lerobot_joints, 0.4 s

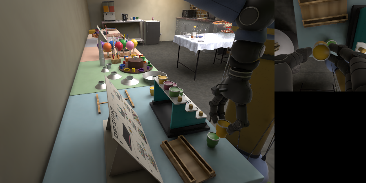R joints 87 15 -111 103 -69 -9 -62, 656 54 168, 2 1 -100, -51 -86 -2, 39, tips 0 -31 176, 15 30 178, -15 30 178. Torso joints 881. Base. Camera 1178 184 543, -57 -67 -47, -75 66 -3
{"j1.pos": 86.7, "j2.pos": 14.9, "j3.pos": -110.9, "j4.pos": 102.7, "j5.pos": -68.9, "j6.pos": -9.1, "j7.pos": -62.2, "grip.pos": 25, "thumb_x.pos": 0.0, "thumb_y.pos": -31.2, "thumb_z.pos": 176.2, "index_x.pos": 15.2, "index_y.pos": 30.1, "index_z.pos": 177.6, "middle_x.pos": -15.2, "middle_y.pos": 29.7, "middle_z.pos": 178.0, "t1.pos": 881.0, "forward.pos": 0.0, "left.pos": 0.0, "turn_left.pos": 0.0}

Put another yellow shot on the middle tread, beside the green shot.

{"j1.pos": 91.6, "j2.pos": 24.5, "j3.pos": -111.2, "j4.pos": 113.8, "j5.pos": -70.4, "j6.pos": -7.6, "j7.pos": -62.5, "grip.pos": 16, "thumb_x.pos": 0.0, "thumb_y.pos": -23.9, "thumb_z.pos": 174.4, "index_x.pos": 15.2, "index_y.pos": 25.0, "index_z.pos": 176.2, "middle_x.pos": -15.2, "middle_y.pos": 24.7, "middle_z.pos": 176.4, "t1.pos": 872.9, "forward.pos": 0.0, "left.pos": 0.0, "turn_left.pos": 0.0}
